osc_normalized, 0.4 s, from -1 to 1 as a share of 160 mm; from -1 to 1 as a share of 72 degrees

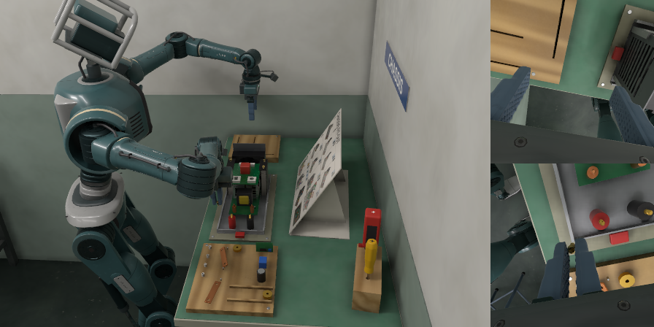R 346 -111 108, 5 11 -99, 97 -23 2, 8. L 524 298 215, 0 0 -100, -24 -97 0, 84. Base. Camera 308 -1383 995, 9 85 -51, 99 -13 -4

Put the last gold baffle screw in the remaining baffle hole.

[0.164, 0.538, 0.136, 0.000, 0.000, 0.000, 0.87, 0.000, 0.000, 0.000, 0.000, 0.000, 0.000, -0.53, 0.000, 0.000, 0.000]
